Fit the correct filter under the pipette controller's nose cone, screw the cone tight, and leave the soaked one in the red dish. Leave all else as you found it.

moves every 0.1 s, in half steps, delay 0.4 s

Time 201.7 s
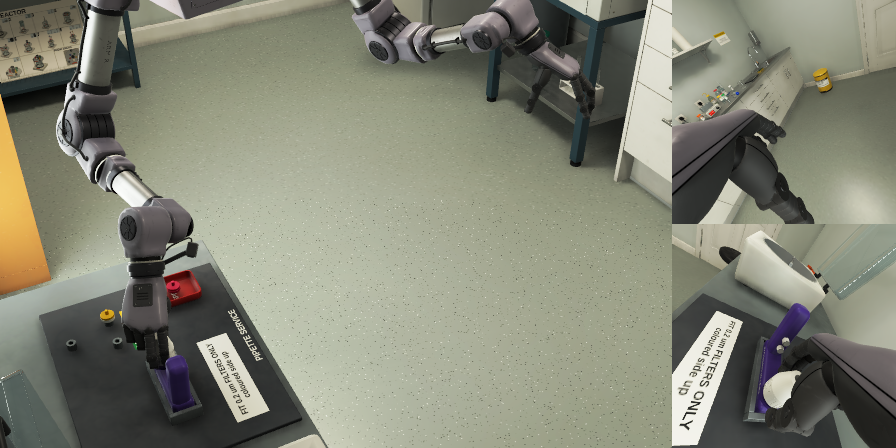C537 R416784542500600501517501401047t515516624i523577625m505577625r489540566l473538559e370725634 L610732656506599488406509533096t515512623i526395624m505394625r484394622l460398603e527720719

R500496497501400496500
R501496496503398497500
R503494497501392499500
R504496499500390497500
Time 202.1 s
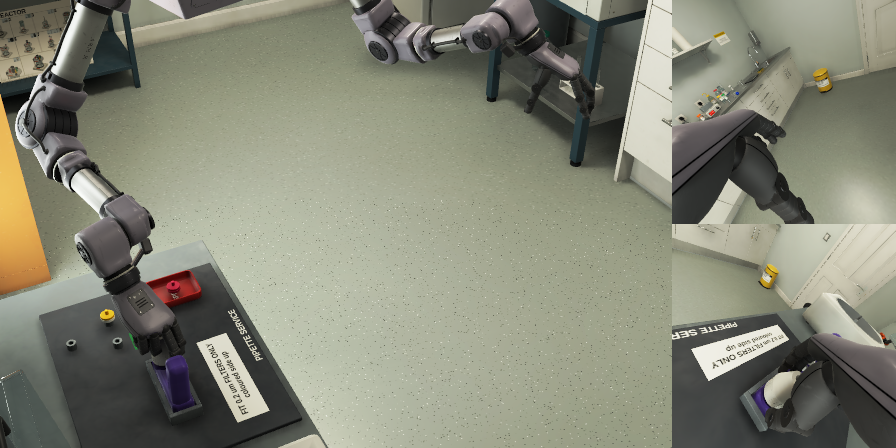C537 R416785542499600501581501441046t515516624i523577625m505577625r489540566l473538559e357716622 L610732656506599488406509533096t515512623i526395624m505394625r484394622l460398603e527720719

R501498499501390499500
R501496499503392500500
R504496499503390500500
R506496500503406500500
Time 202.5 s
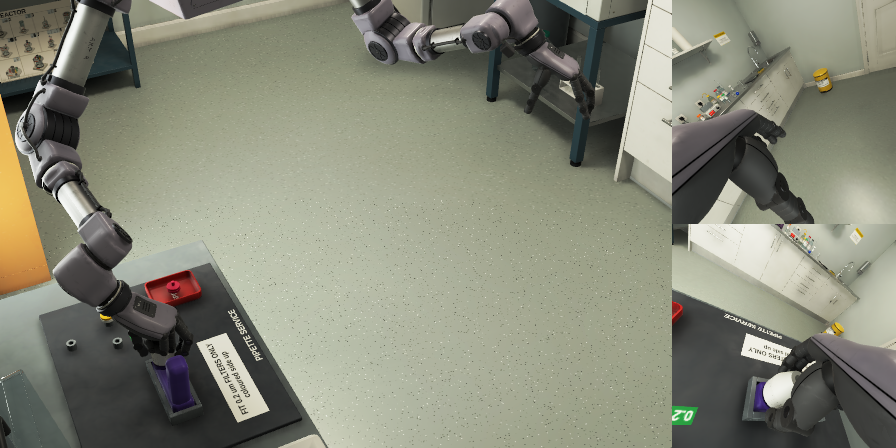C537 R416784541499600500599501514046t515516624i523577625m505577625r489540566l473538559e366712607 L610732656506599488406509533096t515512623i526395624m505394625r484394622l460398603e527720719

R504494501501428501500
R500496503501454501500
hold
R500498500500496503500
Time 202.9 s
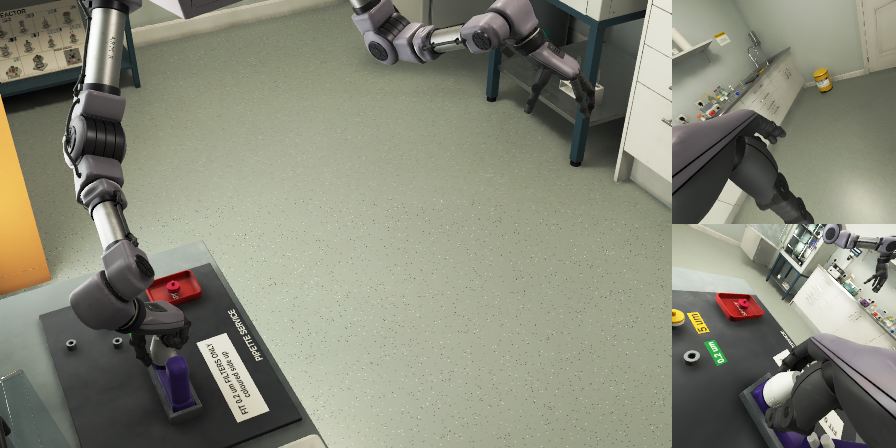C537 R416785541501600499558500582046t515516624i523577625m505577625r489540566l473538559e392709592 L610732656506599488406509533096t515512623i526395624m505394625r484394622l460398603e527720719

hold
hold
hold
Rt500503500i500497500m500496500
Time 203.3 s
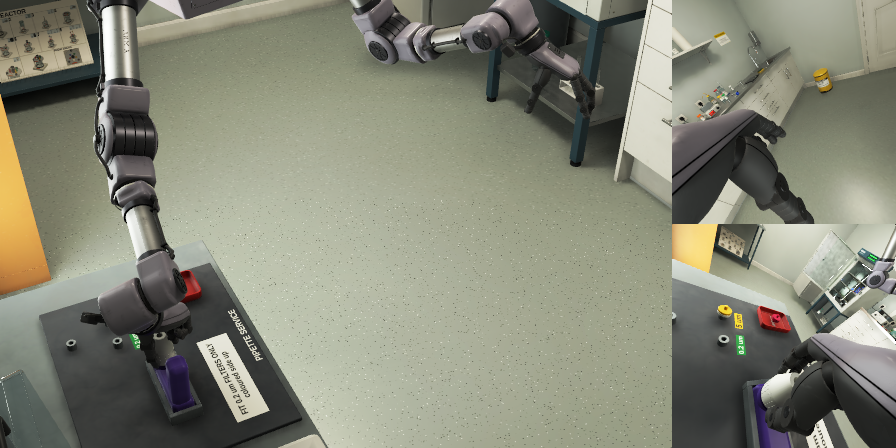C537 R416784541501600501525499597046t515516624i523577625m505577625r489540566l473538559e405704588 L610732656506599488406509533096t515512623i526395624m505394625r484394622l460398603e527720719

Rt500505500i500495500m500495500
Rm500495500
Rt500504500i500496500m500495500
Rt500499500i500496500m500495500
R500500500500504500500i500496500m500495500
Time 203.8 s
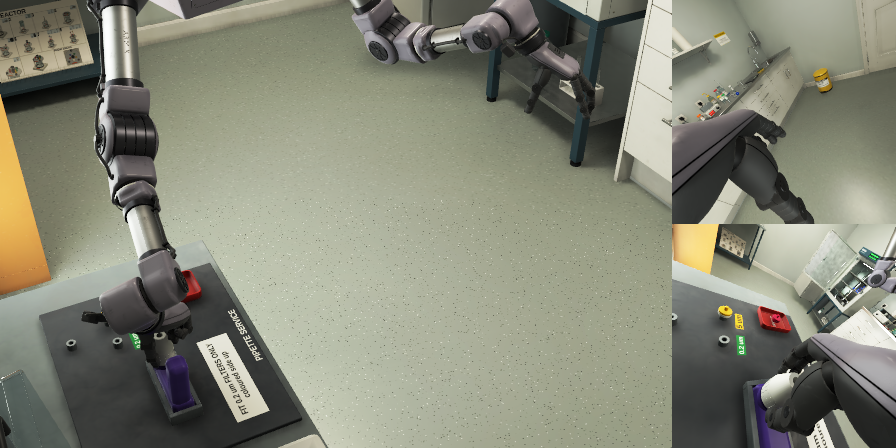C537 R416784541500600500524500597045t515516624i523577625m505577625r489540566l473538559e405704588 L610732656506599488406509533096t515512623i526395624m505394625r484394622l460398603e527720719

R500500500500522500500t500507499m500497499
R499500499500546500500t502526494i499490498m500491497r500501498l500500498
R497502497500574500500t504541486i499483495m500484493r500500497
R499502499500596500500t505543482i498479493m500480491l500500497
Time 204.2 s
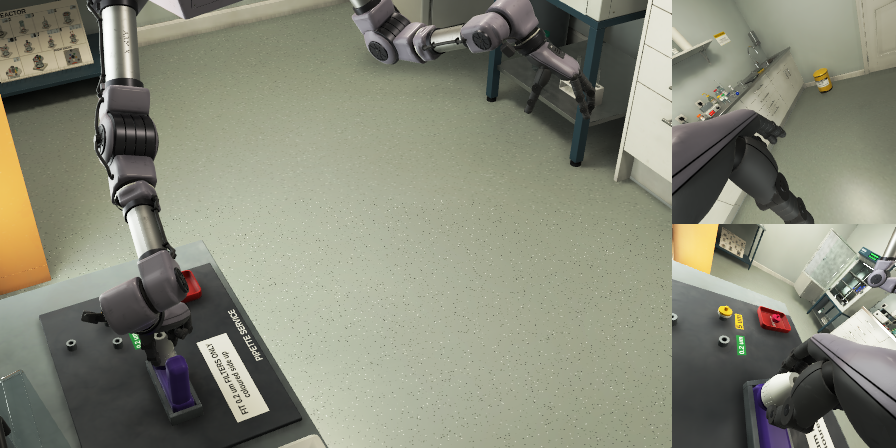C537 R416784541500600500525500597037t515519624i523572625m505571625r489540566l473538559e405704588 L610732656506599488406509533096t515512623i526395624m505394625r484394622l460398603e527720719

R499500501500608500500t506543482i498476492m500478490r500500497
R499500501499610499500m500477490r500500497l500500498
R499500501499610499500l500500498
R500500500499610499500r500500497l500500498
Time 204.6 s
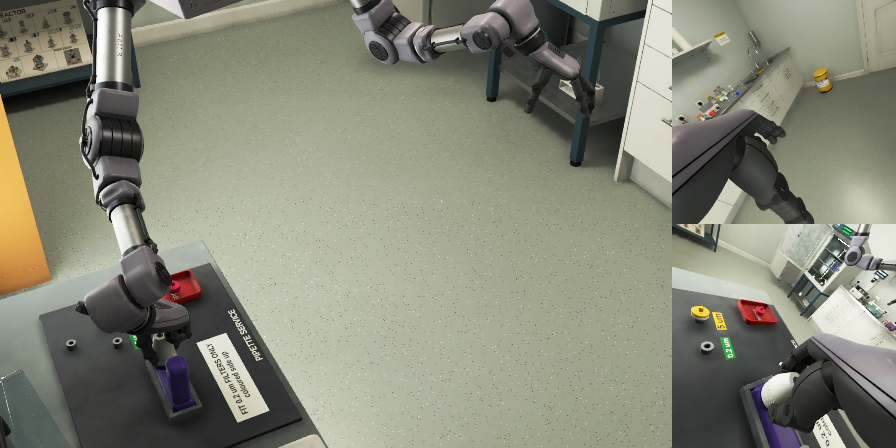C537 R416784541500600500554500584033t514522624i523571625m505569625r489540564l473538558e394708592 L610732656506599488406509533096t515512623i526395624m505394625r484394622l460398603e527720719

R500502500499608499500
R500502500499606499500t507543481r500501497l500501498
R501502501499602499500
R501502501499600499500
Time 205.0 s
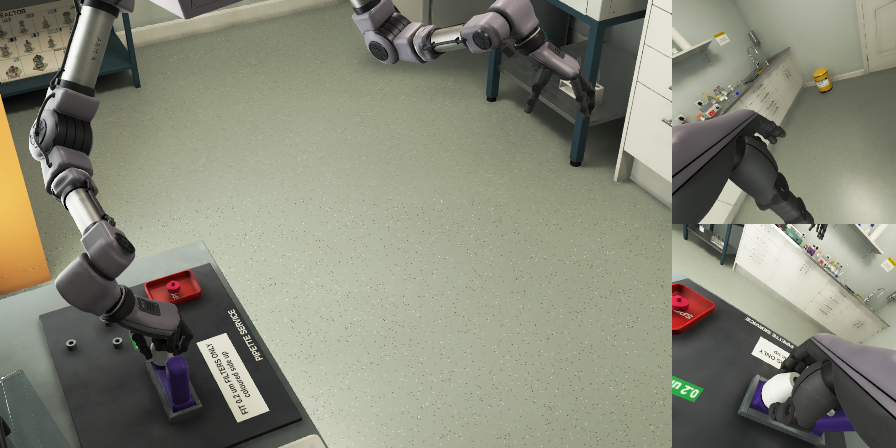C537 R416784541499600500598501520032t514523624i523570625m505569625r489540561l473538555e368712605 L610732656505599488406509533096t515512623i526395624m505394625r484394622l460398603e527720719

R501502501497602500500r500501499l500501498
R501502501499608501500
R501502501499610501500
R501502501497608503500t508543481r500501499l500501499
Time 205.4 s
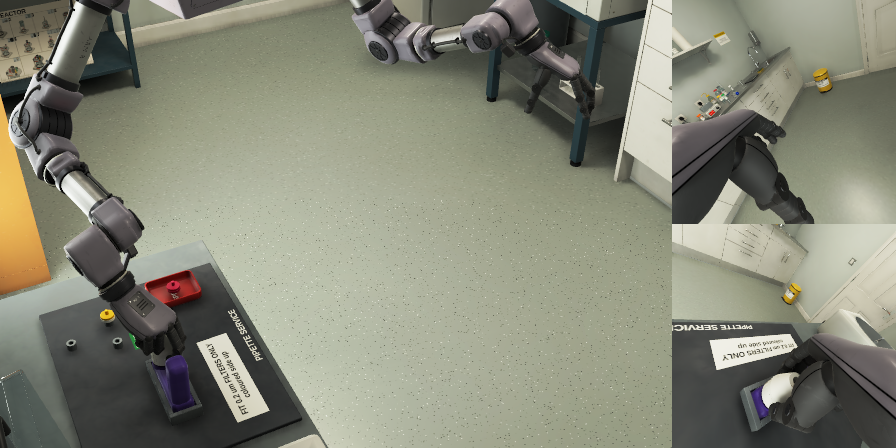C537 R416784541499600501584501446032t514522624i523570625m505569625r488541558l473538553e357715620 L610732656506599488406509533096t515512623i526395624m505394625r484394622l460398603e527720719

R501502501499610504500
R501502501500608503500
R503502500500610503500
R503502500500608503500
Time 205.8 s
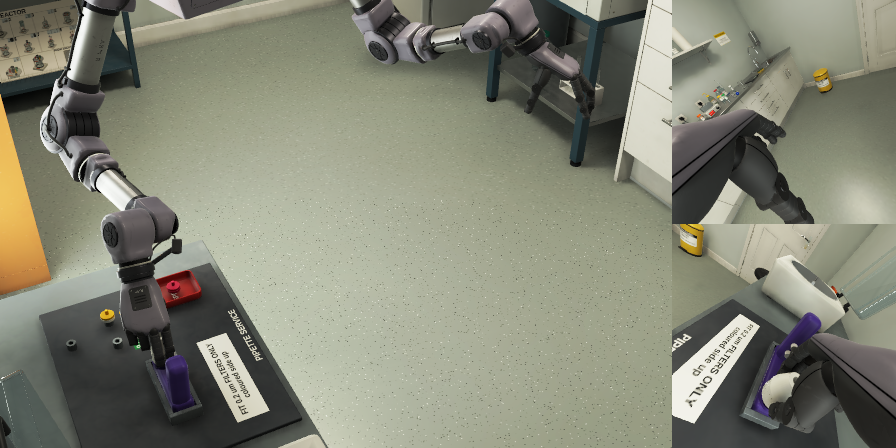C537 R416784541501600501522501403032t514523624i523570625m505569625r488542557l472539551e368724633 L610732656506599488406509533096t515512623i526395624m505394625r484394622l460398603e527720719

R503500500500610503500
R503500500501608501500
R501500499501608501500
R501500499501608501500
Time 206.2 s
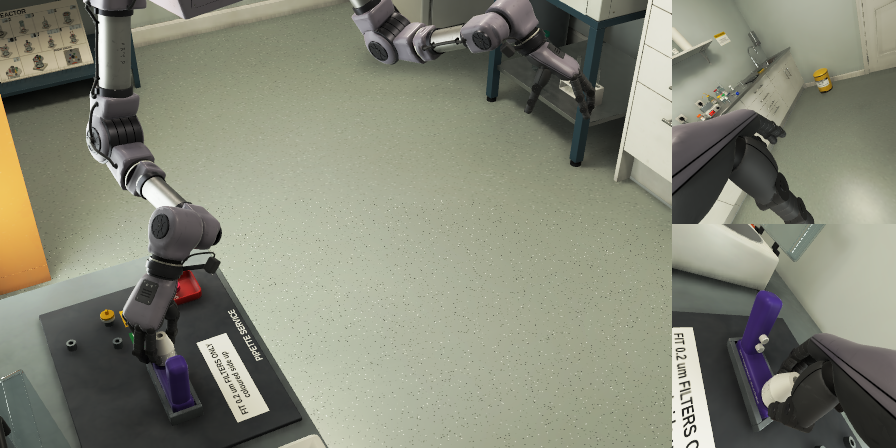C537 R416784541501600501445501416032t515522624i523570625m505569625r488543556l472540550e389730633 L610732656506599488406509533096t515512623i526395624m505394625r484394622l460398603e527720719

R501500499501610501500
R501500499501606501500
R501500499501590501500
R501500499503570500500
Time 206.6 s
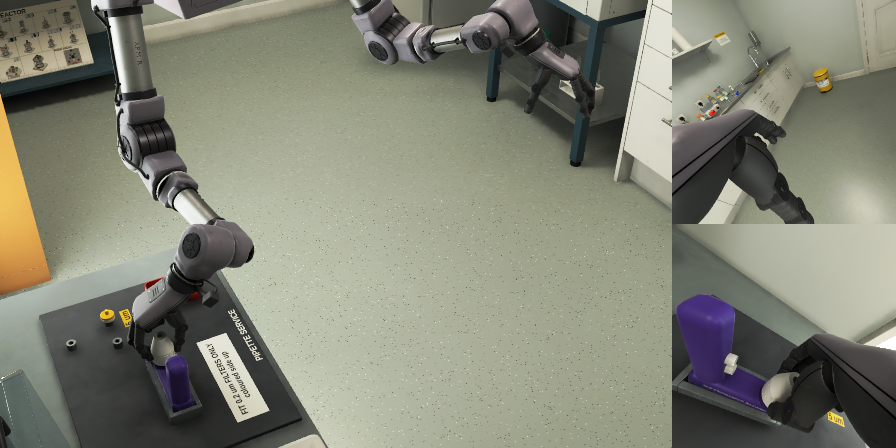C537 R416784541501600500402501482032t515522624i523570625m505569625r488543556l472540550e406726619 L610732656506599488406509533096t515512623i526395624m505394625r484394622l460398603e527720719

R500500500503542500500
R500500500501518501500
R501500501
hold
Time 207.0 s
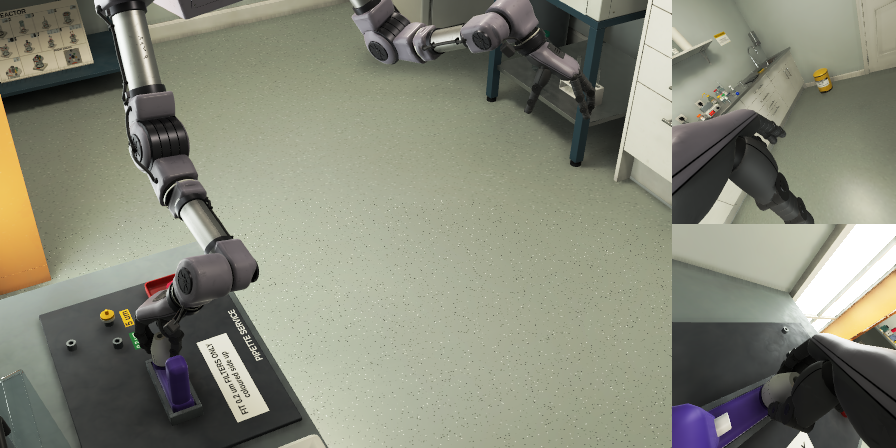C537 R416784541500600500416500555032t515523624i523570625m505569625r488543556l472540550e415715602 L610732656506599488406509533096t515512623i526395624m505394625r484394622l460398603e527720719

Rt505539485i498479493m500481492
Rt502519495i499490498m500491497
Rt500499500i500500501m500499500
Ri500501500m500501500
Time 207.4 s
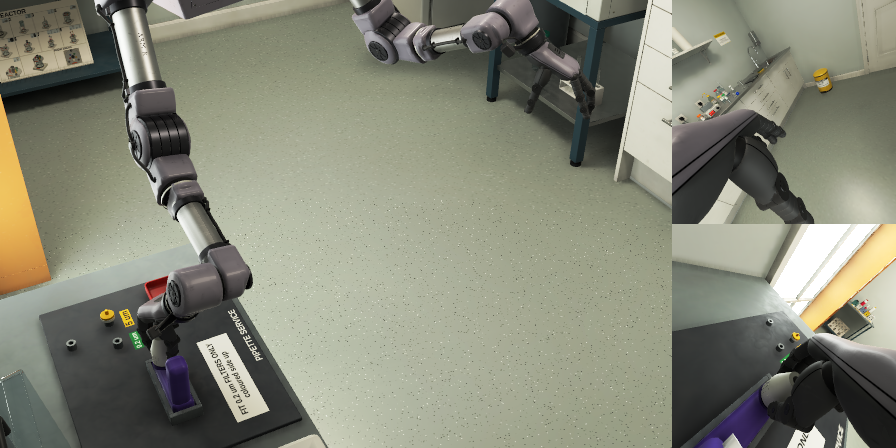C537 R416784541500600500428499570032t515523624i523570625m505569625r488543556l472540550e417711597 L610732656506599488406509533096t515512623i526395624m505394625r484394622l460398603e527720719

hold
R500500500500490500500t500500499i500501500m500501500
R500500500500474500500t500499500i500502500m500501500
R500500500499444499500t500495500i500505500m500505500r500499502l500499501
R500502500499412499500t500493500i501508499m500509499r500499505l500499504
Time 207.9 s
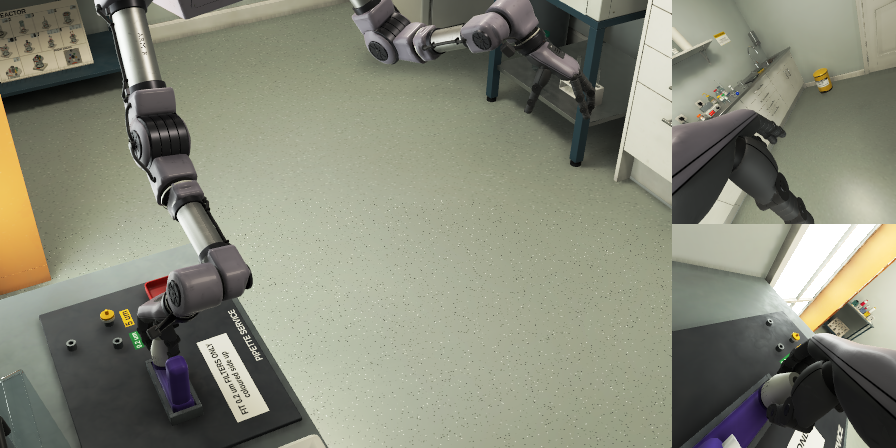C537 R416784541500600501428499570036t515520624i523572626m505570626r488543556l472540550e417711597 L610732656506599488406509533096t515512623i526395624m505394625r484394622l460398603e527720719

R499502501500398500500t500496500m500508499r500499505l501497505
R500502503500392500500t500499500i500502500m500503500r500499506l501498506
R500500500500392500500t500502500i500498500m500499500r500499505l500499505
R500500500497390500500i500497500r500499504l500500504
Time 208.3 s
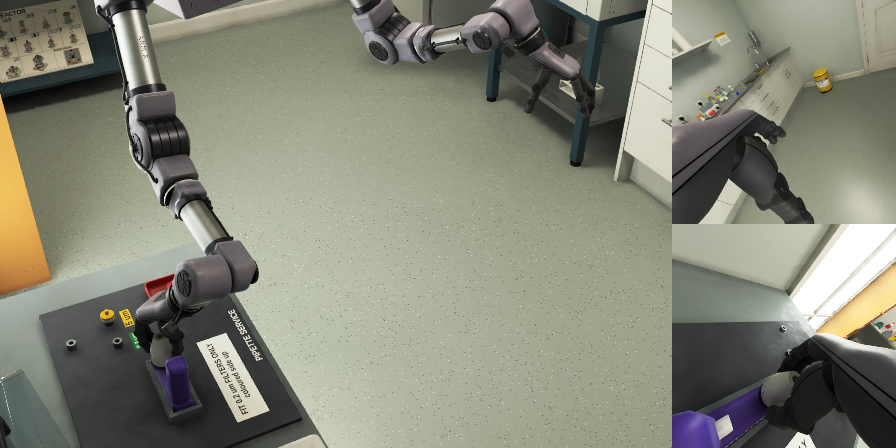C537 R416784541500600500411500545042t515517624i523576626m505574626r488542557l472540551e415715602 L610732656506599488406509533096t515512623i526395624m505394625r484394622l460398603e527720719

R499500499497390500500
R497500500499392499500r500500501
R499500499499390499500r500500501
R500500500499392499500
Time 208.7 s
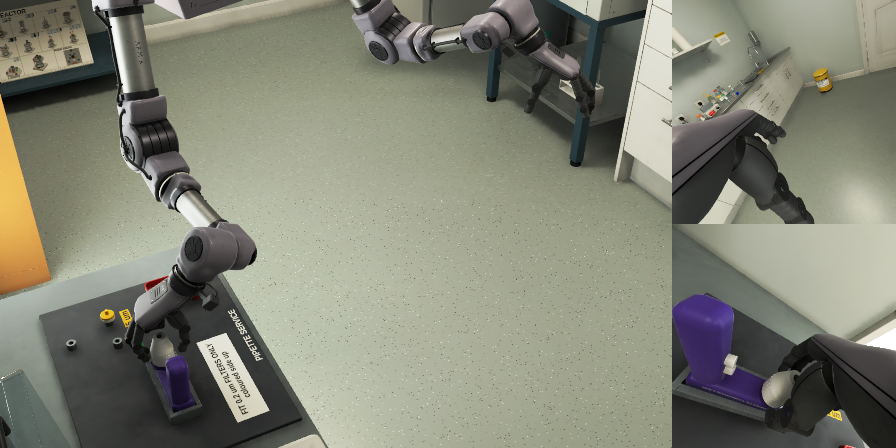C537 R417784541500600501406501466048t515515624i523579625m505579625r489540564l473537558e406726620 L610732656506599488406509533096t515512623i526395624m505394625r484394622l460398603e527720719

R500500500500392497500
R499500499500392497500
R499498499500392497500
R499498499500390497500
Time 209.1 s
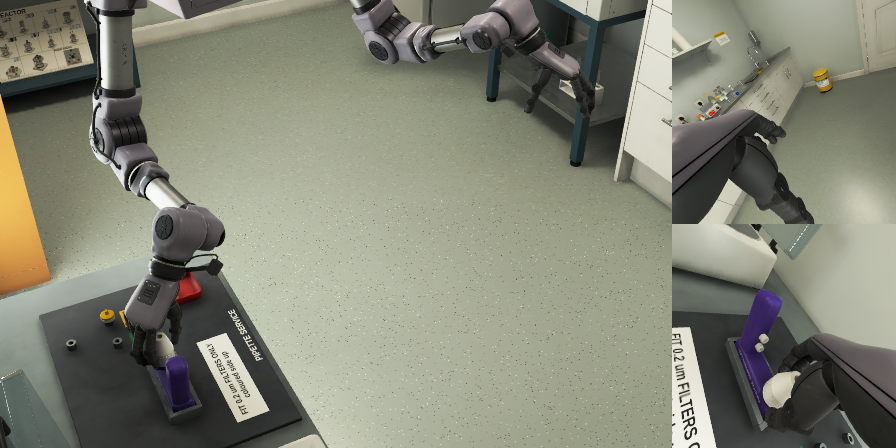C537 R416785541499600501460501408047t515516624i523578625m505578625r489540566l473537559e388730634 L610732656505599488406509533096t515512623i526395624m505394625r484394622l460398603e527720719

R499498499500394497500
R500498497501398496500
R500500497503400497500
R500498497503400497500
